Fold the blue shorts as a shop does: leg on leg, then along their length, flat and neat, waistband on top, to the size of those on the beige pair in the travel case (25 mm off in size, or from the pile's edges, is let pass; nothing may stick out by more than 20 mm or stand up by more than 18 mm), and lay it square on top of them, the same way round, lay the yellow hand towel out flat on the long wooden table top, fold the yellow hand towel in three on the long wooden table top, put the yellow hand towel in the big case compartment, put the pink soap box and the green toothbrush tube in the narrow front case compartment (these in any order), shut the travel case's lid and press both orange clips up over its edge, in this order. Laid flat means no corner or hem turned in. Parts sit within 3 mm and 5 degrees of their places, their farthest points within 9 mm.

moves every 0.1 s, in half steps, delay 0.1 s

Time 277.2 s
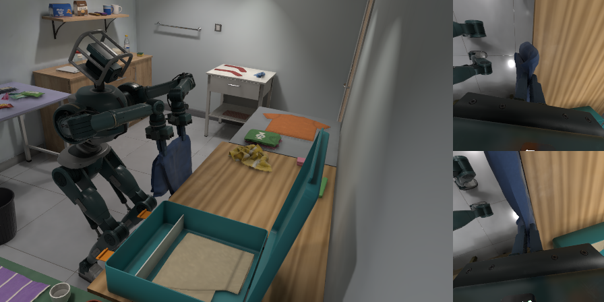C527 R451672572516599494592483466007e388621523 L467671616516598494585483450007e461620694

R518548497 L520546498
R535540489 L536538491
R550534484 L548534483
R560530478 L560532475
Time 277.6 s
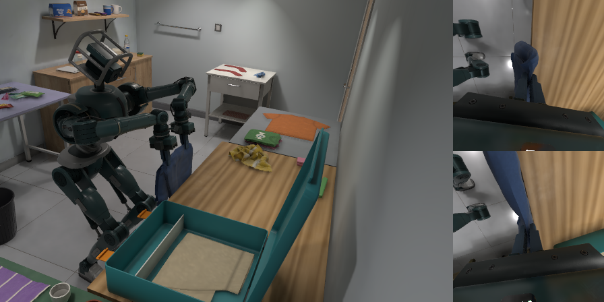C527 R455681571516599494592483466007e391626523 L471680616516598494585483450007e463625694

R563530473 L565530474
R562528475 L562528475
R558528477e528512519 L558528477
R554528481499500497500 L554530481499500497500
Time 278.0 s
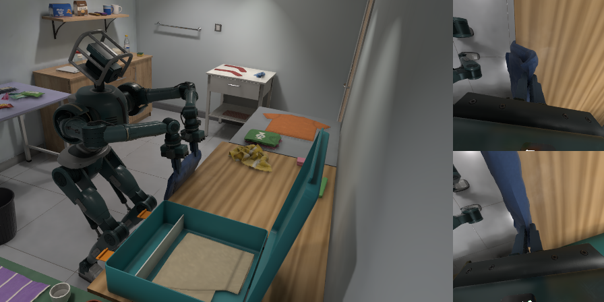C527 R469689565516599494592483466007e397631526 L485687610516599494585484450007e465630688

R549530481498500496500 L551530482
R546530481 L548530483498500496500
R546530481499500497500 L548530483
R547528484499500497500 L545528483498500496500
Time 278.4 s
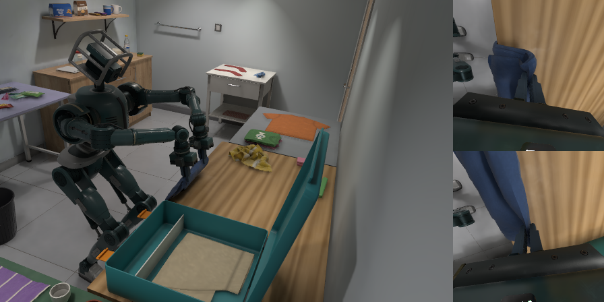C527 R479695561517598494592482466007e403634530 L496694606517598494585482450007e465635682

R545526483498500496500 L545528483
R543524484498500496500 L543524484498500496500
R540524485 L542524486
R540522485500500496500 L539520486500500496500
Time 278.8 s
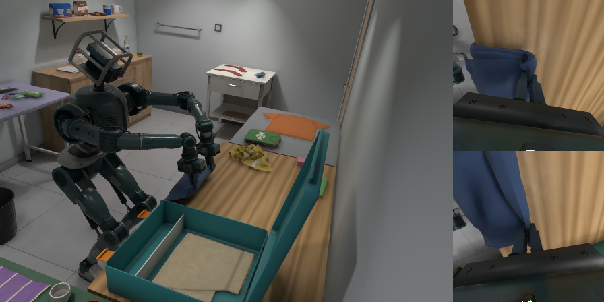C527 R488701558518598493592480466007e408638535 L505700603518598493585480450007e465640676

R538520488499500495500 L537520485500500496500
R536518487 L536518487499500495500
R533518488 L536518487
R533518488499500497500 L535518489
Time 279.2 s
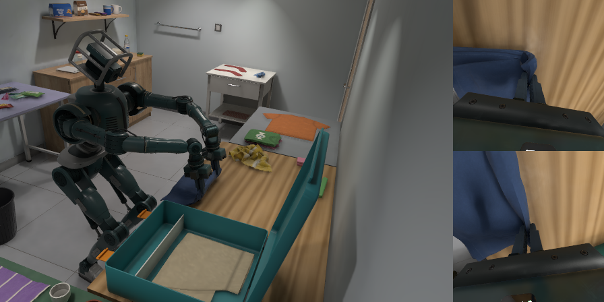C527 R496705555520598492592478466007e412642539 L513704600520598492584479450007e463644669

R532516489 L533516488499500497500
R531514488498500496500 L531514488499500495500
R527512491 L528512489
R521510492 L524510491
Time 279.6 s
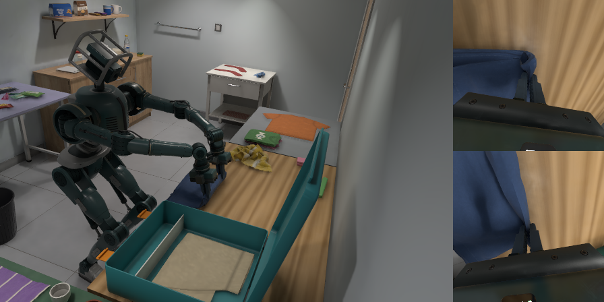C527 R503708553522597492591477466007e416646545 L519707598522597492584477450007e460648661

R515506495499502497500 L518508494499500497500
R509504496 L509504496
R504500498
hold
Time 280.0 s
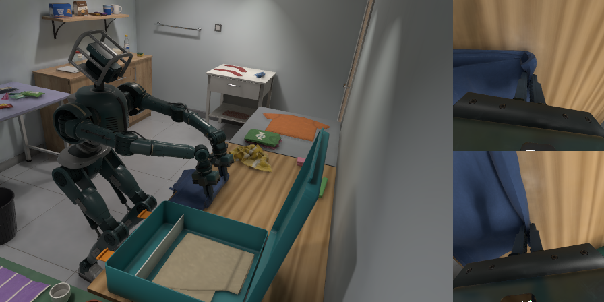C527 R505710552523597491591475466007e418647549 L522708596523597491583476450007e458650655

hold
hold
hold
hold
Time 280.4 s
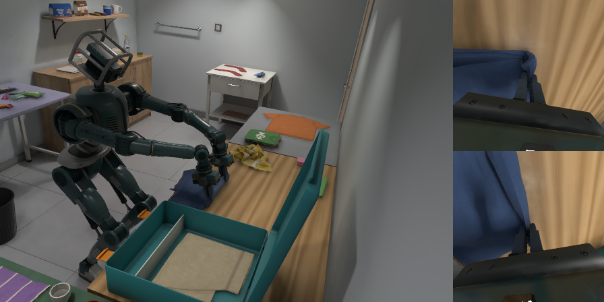C527 R505710552523597491591475466007e418647549 L522708596523597492583476450007e458650655

hold
hold
hold
hold
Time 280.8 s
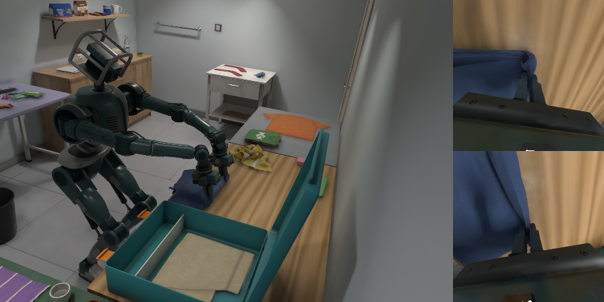C527 R505709552523597491591475466007e418647549 L522708596523597492583476450007e458650655

hold
hold
hold
hold
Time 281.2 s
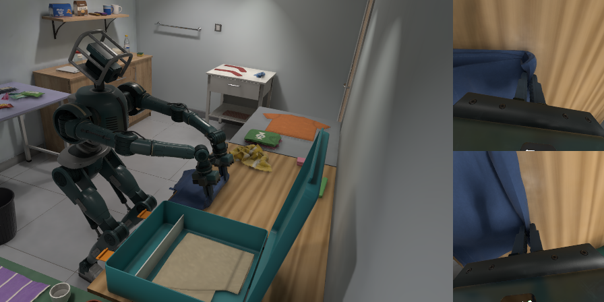C527 R505709552523597491591475466007e418647549 L522708596523597492583476450007e458650655

hold
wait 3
R500500500500498500527 L502500501500500500527
hold
hold
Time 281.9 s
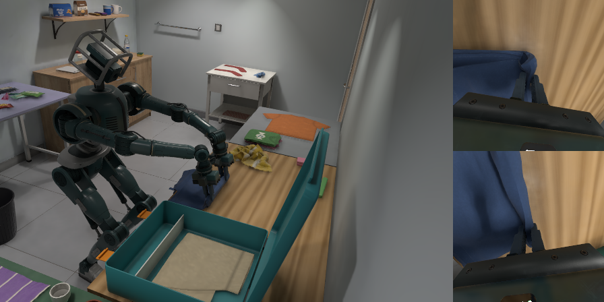C527 R505709552523597491591475466016e418647549 L522708597523597492584476451018e458650655

hold
hold
hold
hold
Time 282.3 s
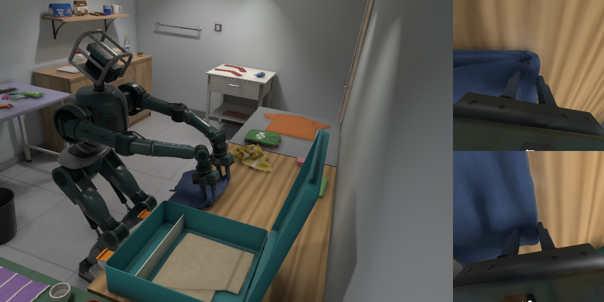C527 R505709552523597491591475466034e418647549 L522708597523597492583476450034e458650655

hold
hold
R503496499 L501496498
R505490499 L504488498
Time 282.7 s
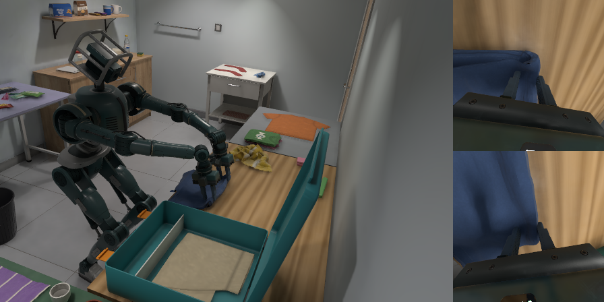C527 R505709552523597491591475466034e418647549 L522708597523597492583476450034e458650655

R505478499 L505476496
R503468499500500500505 L504466498500500500506
R498458503500500496500 L499458502499502497500
R492454509501500491500 L492452509498504492500
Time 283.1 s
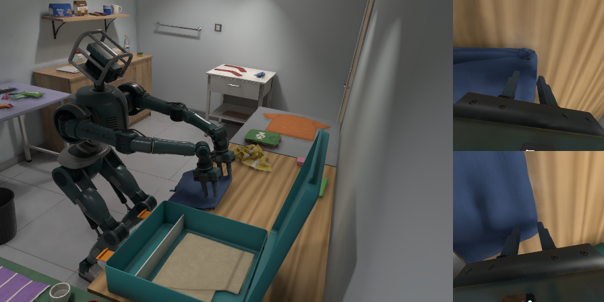C527 R506704552523597491591475466039e419646550 L523703596523597491583476450040e456648653

R483446513500500488507 L482446517497506489506
R472440523499498486500 L469442523497506486500
R462442531500498484506 L460444527497506486506
R456456537499498483500 L452456529495506485500
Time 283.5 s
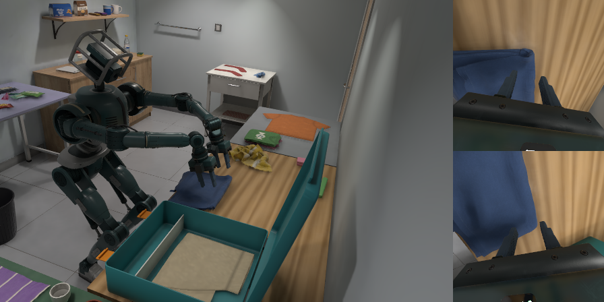C527 R502693555533594491588467467051e413639541 L519692600532594489579467448050e463639668

R453472539500496481505 L446472530496506484505e506458583
R447484545501496479500e452472456 L437484534494504482500
R439488550501496479505e454478460 L430488534493502481505
R433490555499496478500 L425492539493500481500
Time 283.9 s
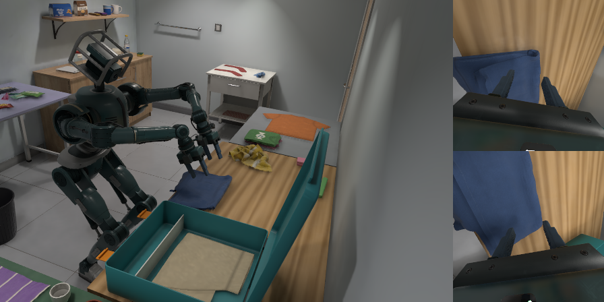C527 R493688562544589492584456469058e403632531 L509686606542590485573457447057e465631686

R431492556499494478505 L424494540493500481505
R430494553499494478500 L421494541494500482500
R429494551499496478500 L424494540494500482503
R431498544500496481500 L429498536495500485500e491486534
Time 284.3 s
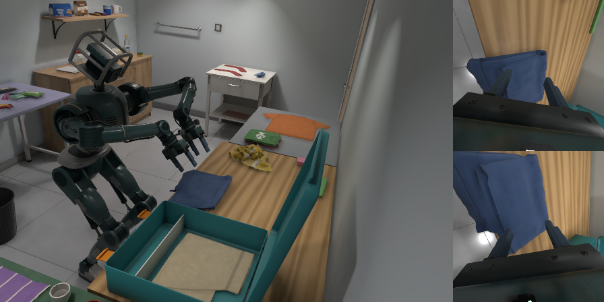C527 R479686574558581493577442472068e395630524 L494684614554582480566444450067e463626699

R434502539500496484500 L434502532494500487500e496502526
R439508535500498488500 L436508529497502489500e510552522
R441516532499498490503 L437516527498500492500e519598519
R443524528498498492500 L439522526498500492500e517624510
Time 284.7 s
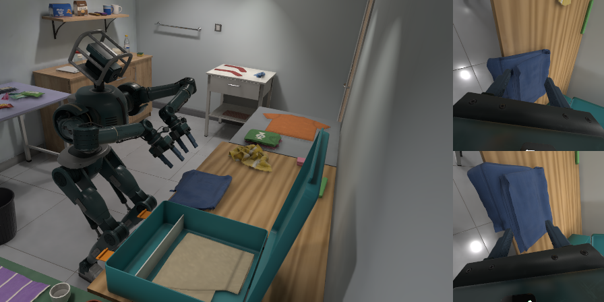C527 R463686583569572494569432474068e391631521 L478685622563574476558435452070e463629706

R446524523498498492500 L446522523496500491500e510614504
R458520519500498493500e506508501 L459518517497500493500e502586497
R471516513e506506501 L472514511498498496500e500556493
Le499528495
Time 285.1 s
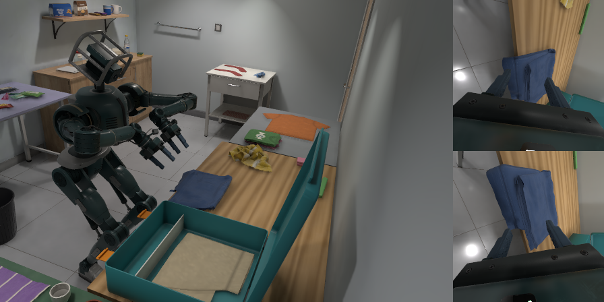C527 R453690588573568495565428475071e392634521 L468689626567570475555431454070e465651707

hold
hold
R500500500
R500502500 L498502499
R500512500e500514500 L500514500e500512500
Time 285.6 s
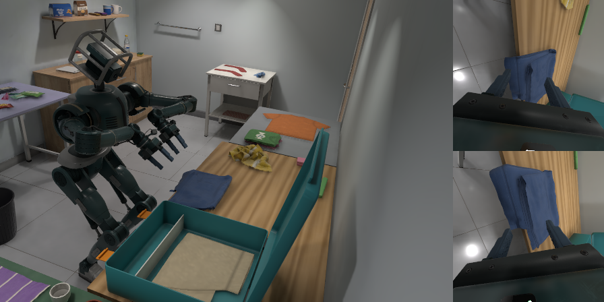C527 R452691588573568495565428475071e392634521 L467689627567570475555430454070e465655707

R500530500e500530500 L500530500e500528500
R500546500e502544501 L500546500e500542500
R500548500e502546501 L500548500e500544500
R500546500e502544501 L500546500e500544500
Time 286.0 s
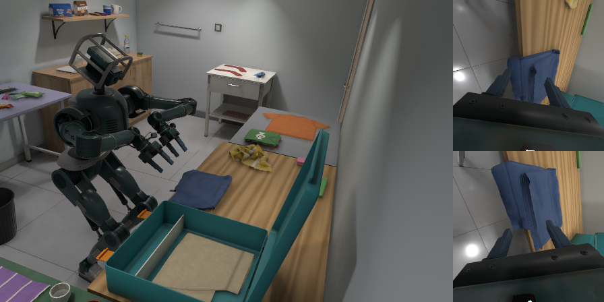C527 R452697588573568495565428475071e392640521 L467695627567570475555430454070e465660707

R500542500e500542500 L500542500e500542500
R500542500e500542500 L500542500e500542500
R500540500e500542500 L500540500e500542500
R500536500e500536500 L500534500e500538500
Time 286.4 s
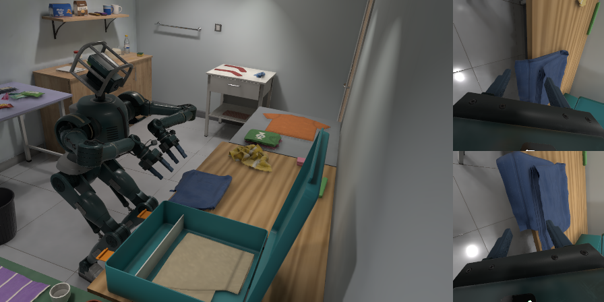C527 R452706588573568495565428475071e393649521 L467705627567570475555430454070e465669707

R500522500e497526501 L500522500e500526500
hold
L500500500
hold
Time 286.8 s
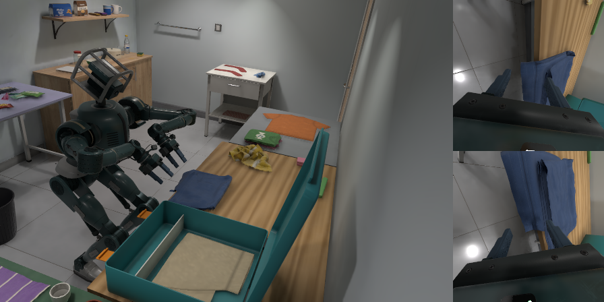C527 R452711588573568495565429475071e392655521 L467710627567570475555430454070e465674707

hold
hold
R501508498499500497503 L500508500499500497503
R501516498498500496510 L501516498499500497511
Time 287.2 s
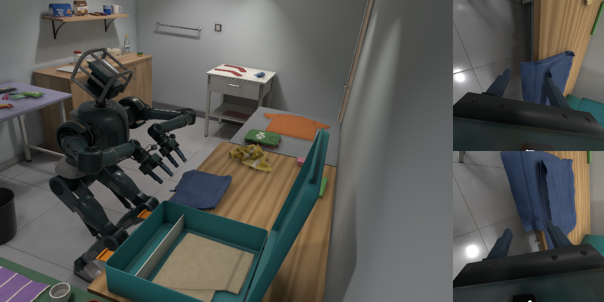C527 R452711588573568495565428475071e392654521 L467709627567569475555430454070e465674707

R504524498498500496500 L502526497499502497500e497524501
R508526495499500495507 L506528494499502495507e496534500
R511526493497500493500 L509528494497500493500e497526498
R511522493497500493504 L511524493497500493504e497518501
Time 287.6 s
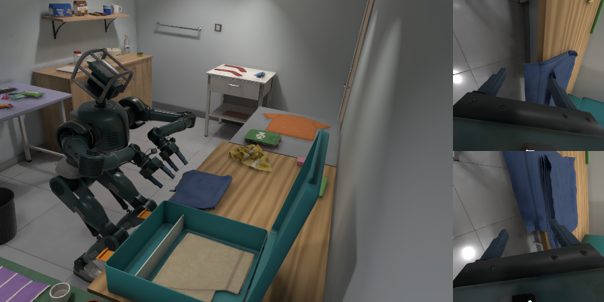C527 R453716588575565494563426476088e393658521 L468714626569567474552428454087e465679707

R513516494497500493500 L513518494499500495500
R517510492 L516512493499500495500
R522504490498500496500 L522506490
R529502487 L531504488498500496500
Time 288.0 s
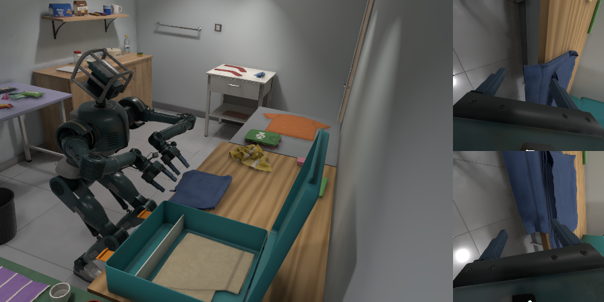C527 R457719586578562493560423478092e394661521 L471718624572564473549425455091e464681706

R533502488499500497500 L534504486498500496500
R536500487500500496500 L535504489
R532500489e502496501 L531502488499500497500
R527500491 L527498491
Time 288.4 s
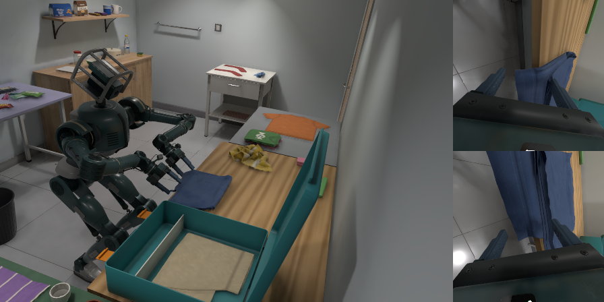C527 R464719583579560492558421478092e394662521 L478719622573562473548424456091e464682707

R524498491498500499500 L524498491
R521498492 L521498492
R518500494 L516500493
R512500496 L510500495
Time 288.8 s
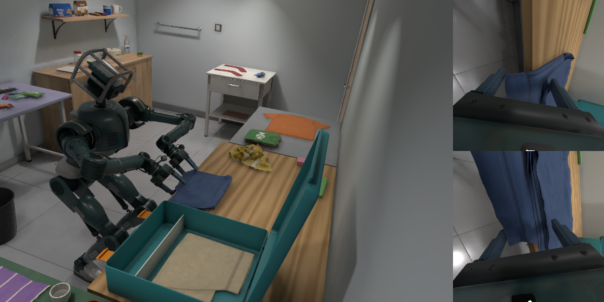C527 R468719582580560492557421479092e394661522 L483718620574561472547423456091e464682707

hold
hold
hold
R497496501500500500493 L496496502500500500490e502490501
R492492502500500500485 L492490502500500500490
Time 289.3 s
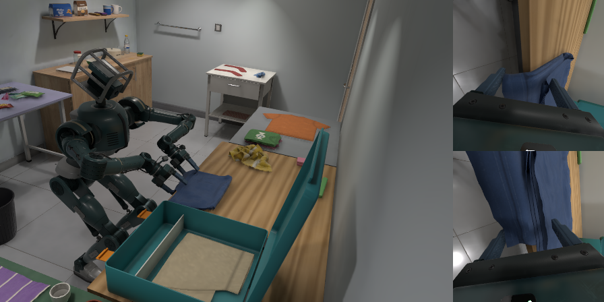C527 R470719581580560492557421479092e395661522 L483718619574561472547423456091e464682706

R491488504 L490488501500500500490
R491490504500500500490 L490490501500500500490
R491492504 L492492502500500500490
R491492504500500500493 L493492503500500500490
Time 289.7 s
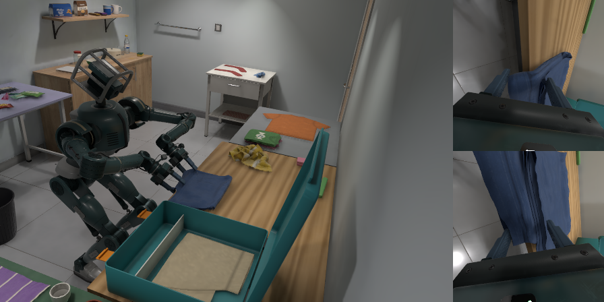C527 R468717582580560492557421479073e394660522 L482717620574561472547423456074e465680706

R493494503 L495494501
R495496501500500500492 L495496501500500500492
R495500501 L495498501
R496500502500500500493 L496500502500500500493
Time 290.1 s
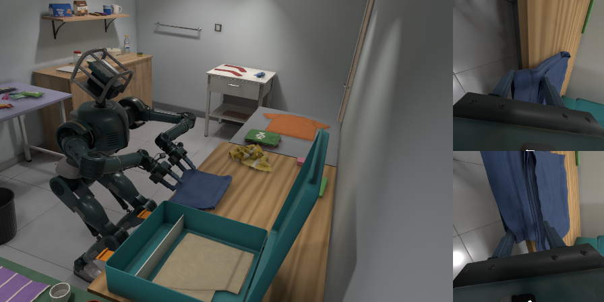C527 R466716582580560492557421479054e394660521 L480715620574561472547423456053e465680706

R496502502 L497500501
R496502502500500500492 L497502501500500500490
L497500501500500500490
R497500501500500500493 L497500501500500500492
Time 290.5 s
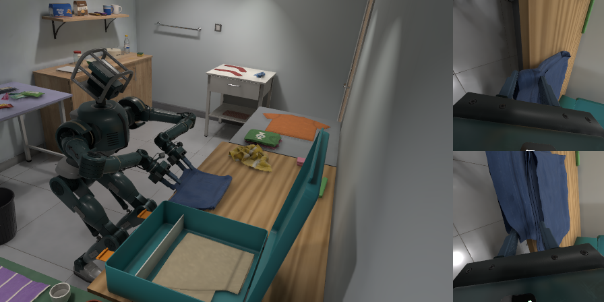C527 R465716583580560492557421479039e394660521 L479715620574561472547423456038e465680706

R497500501 L497500501
R497502501500500500493 L497502501500500500490
R497502501 L496502502500500500493
R496502502500500500490 L497502501500500500490
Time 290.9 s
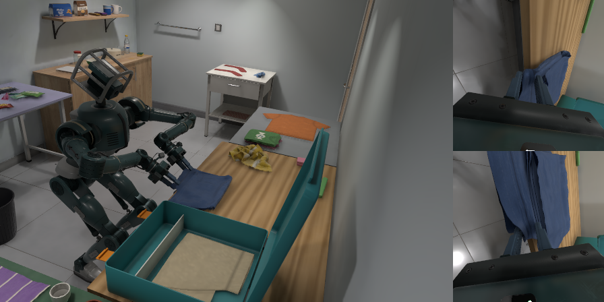C527 R465716583580560492557421479025e394660521 L479715620574561472547423456027e465680706

R497502501 L497502501
R497502501500500500492 L497502501500500500491
R497502501
R496504500500500500494 L498502503500500500495
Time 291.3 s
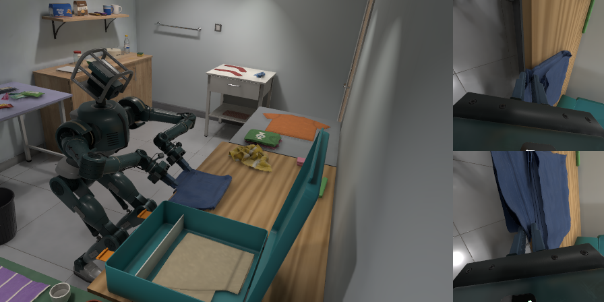C527 R464716583580560492557421479013e394660521 L478715621574561472547423456014e465680706

R497506501502500501494 L498504503
R497504501 L498504503
R498502499
hold
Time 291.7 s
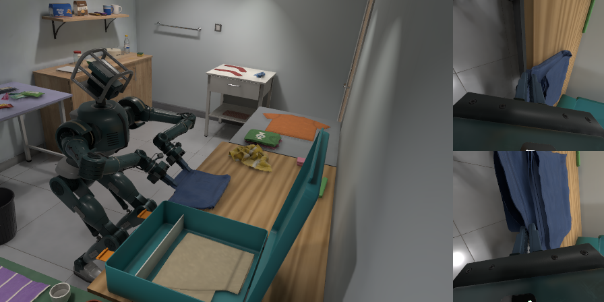C527 R464717584580560493557421479006e393661521 L478716621574561472547423457006e464681706

R501502498499500502490
hold
hold
hold
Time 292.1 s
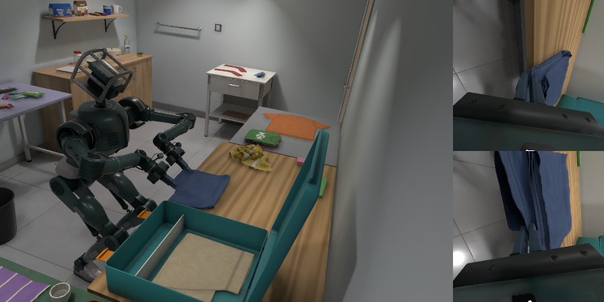C527 R464717584580560493558421479005e394661521 L478716621574561472547423457006e464681707

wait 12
R495502501500502500510
R491506504500502500525
R488508504500500500500
R490506505500500500530
R492506505e505496503
